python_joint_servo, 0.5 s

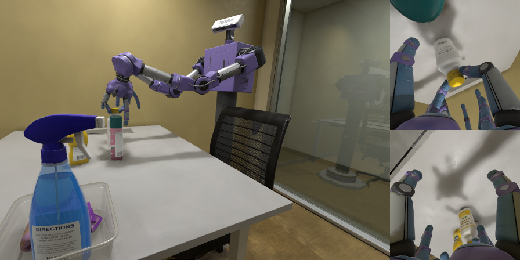R joints 48 -6 70 102 163 17, 705 -203 233, 0 0 -100, -4 100 0, 195, tips 0 -110 179, 109 0 179, 0 109 179, -109 0 179. L joints 56 -15 49 51 -112 -111, 779 -29 225, 14 -43 -89, 95 32 -1, 33, tips 0 28 178, 116 0 177, 0 -24 178, -115 0 177. Camera 981 1061 353, -55 -81 -20, -84 55 6
right.servo_j([0.840, -0.103, 1.215, 1.781, 2.846, 0.294])
right.gripper.move(0.195)
right.move_thumb(0.000, -0.110, 0.179)
right.move_index(0.109, 0.000, 0.179)
right.move_middle(0.000, 0.109, 0.179)
right.move_ring(-0.109, 0.000, 0.179)
left.servo_j([0.974, -0.265, 0.848, 0.888, -1.952, -1.934])
left.gripper.move(0.033)
left.move_thumb(0.000, 0.028, 0.178)
left.move_index(0.116, 0.000, 0.177)
left.move_middle(0.000, -0.024, 0.178)
left.move_ring(-0.115, 0.000, 0.177)

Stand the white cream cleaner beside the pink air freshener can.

right.servo_j([0.839, -0.102, 1.218, 1.779, 2.850, 0.290])
left.servo_j([1.001, -0.266, 0.743, 0.843, -1.837, -2.018])
left.gripper.move(0.018)
left.move_thumb(0.000, 0.007, 0.166)
left.move_middle(-0.001, 0.006, 0.160)
left.move_ring(-0.116, 0.000, 0.177)
